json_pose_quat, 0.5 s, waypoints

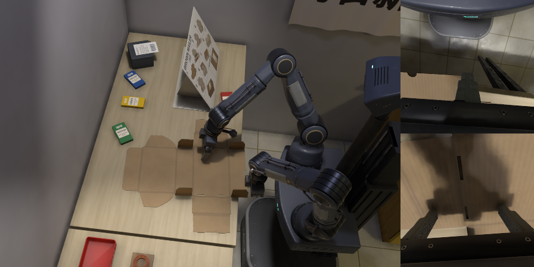R 501 -168 16, 21 0 -98, -2 100 0, 110. L 296 62 58, -5 0 -100, -1 100 0, 0. Base. Camera 558 813 1485, -2 -58 -81, -100 -4 6
{"right": {"position": [0.501, -0.168, 0.016], "rotation": [0.106, -0.011, 0.994, 0.001], "gripper": 0.110}, "left": {"position": [0.296, 0.062, 0.058], "rotation": [0.027, 0.007, -1.000, -0.001], "gripper": 0.000}, "base": [0.000, 0.000, 0.000]}

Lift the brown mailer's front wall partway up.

{"right": {"position": [0.506, -0.173, 0.017], "rotation": [0.101, -0.019, 0.995, 0.000]}, "left": {"position": [0.305, 0.057, 0.052], "rotation": [0.028, 0.016, -0.999, -0.001]}}
